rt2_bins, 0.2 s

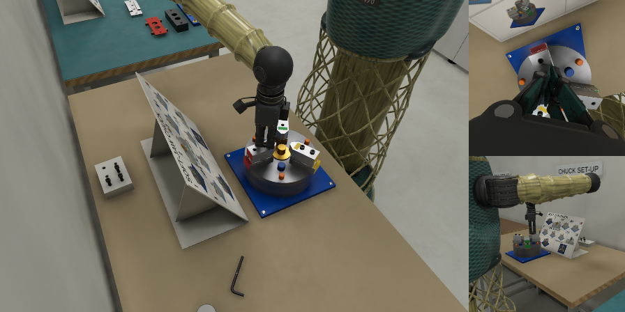R 641 -45 167, 0 1 -100, -91 -41 -1, 3. Base. Camera 1197 246 832, -53 -37 -76, -58 81 1

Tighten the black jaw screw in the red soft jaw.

0 128 128 128 127 128 92 255 128 128 128
